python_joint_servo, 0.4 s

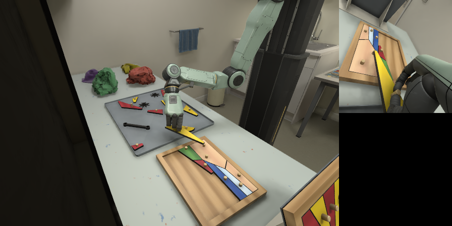R joints 16 12 95 39 -94 -68, 575 3 73, 2 6 -100, 50 86 6, 0, tips 22 42 128, 26 67 130, 8 54 76, -13 52 68. Torso joints 706. Base. Camera 940 547 566, -44 -73 -53, -85 52 -2
arm.servo_j([0.276, 0.215, 1.651, 0.686, -1.642, -1.184])
arm.gripper.move(0.000)
arm.move_thumb(0.022, 0.042, 0.128)
arm.move_index(0.026, 0.067, 0.130)
arm.move_middle(0.008, 0.054, 0.076)
arm.move_ring(-0.013, 0.052, 0.068)
torso.move(0.706)
base.move(0.000, 0.000, 0.000)

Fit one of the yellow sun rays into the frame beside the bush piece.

arm.servo_j([0.107, 0.315, 1.491, 0.671, -1.530, -1.144])
arm.move_thumb(0.024, 0.050, 0.125)
arm.move_index(0.027, 0.059, 0.126)
